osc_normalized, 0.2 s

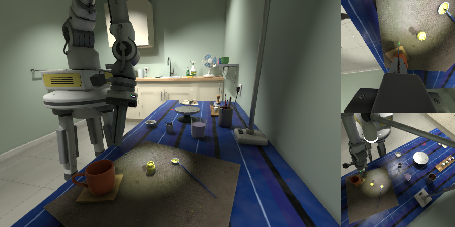R 341 -297 113, -9 -27 -96, 95 -31 0, 4. Camera 580 -639 302, -22 93 -28, 97 23 -2

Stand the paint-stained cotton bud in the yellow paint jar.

[0.091, 0.020, 0.048, -0.198, 0.033, 0.211, 1.00]
